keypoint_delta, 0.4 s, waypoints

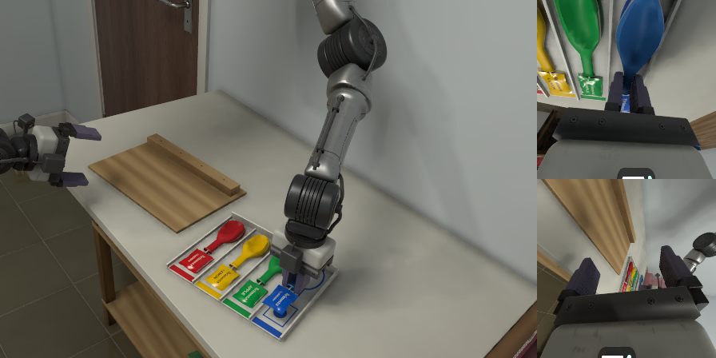R -313 555 839, 77 34 54, 28 -94 19, 94. L 116 622 609, 0 100 0, 82 0 -57, 14. Base. Camera 1470, 6 56 83, 99 -11 0

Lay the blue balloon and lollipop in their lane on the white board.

R499500500501500499501500499 L502502498489501509513501492 B500500500
